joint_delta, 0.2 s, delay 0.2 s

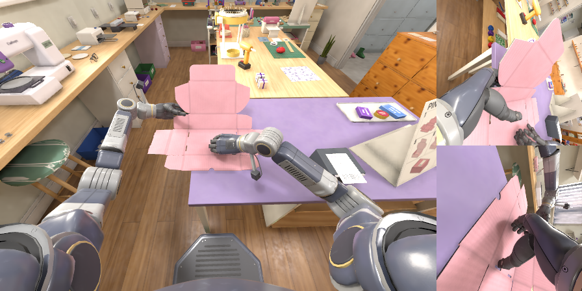R joints 47 49 -82 110 51 -59 -48, 483 -41 811, 58 1 -81, 1 100 2, 86, tips 11 -5 123, 13 101 123, 3 92 125, -12 91 122, -28 92 108. L joints 28 59 -36 42 98 -77 29, 646 124 887, -25 -96 -9, -87 18 45, 83, tips 15 1 124, 21 -98 125, 4 -95 125, -12 -95 122, -27 -96 106. Torso joints 455. Base. Head -2 51. Camera 107 -3 1311, 62 -2 -78, -3 -100 0

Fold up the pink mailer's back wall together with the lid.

R481504493483491489506485t504510501i507493502m502500500r500500500l500500500 L501509512486523404349509t500506500i501499501m500493500r500494500l500495498 T499 B500500500
